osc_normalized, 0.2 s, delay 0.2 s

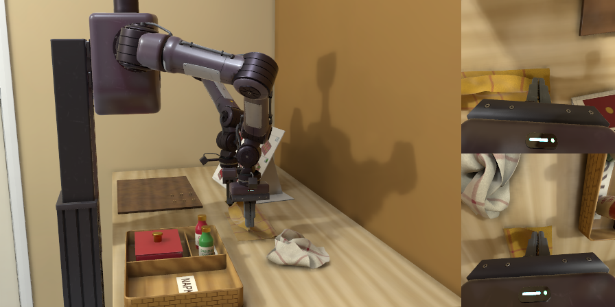R 381 -123 56, 0 0 -100, -100 4 0, 2. L 378 135 51, 0 0 -100, 20 98 0, 2. Base. Camera 5 -1583 573, 21 96 -20, 98 -22 -1

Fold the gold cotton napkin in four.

[0.103, 0.001, 0.130, 0.000, 0.000, 0.000, 0.94, 0.113, -0.004, 0.165, 0.000, 0.000, 0.000, 0.94, 0.000, 0.000, 0.000]
